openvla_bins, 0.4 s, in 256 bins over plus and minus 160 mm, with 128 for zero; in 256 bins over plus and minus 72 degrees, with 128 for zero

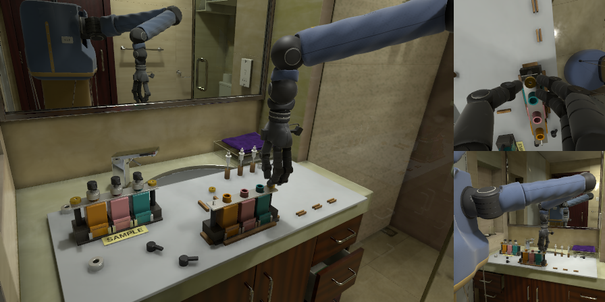R 136 78 895, -6 93 37, 34 36 -87, 25, tips 0 -24 177, 15 23 178, -15 23 178. Base. Camera 1348, 6 -93 -37

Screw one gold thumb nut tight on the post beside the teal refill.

127 128 126 132 60 101 41 128 128 128 128 128 128 128 128 128 128 128 128
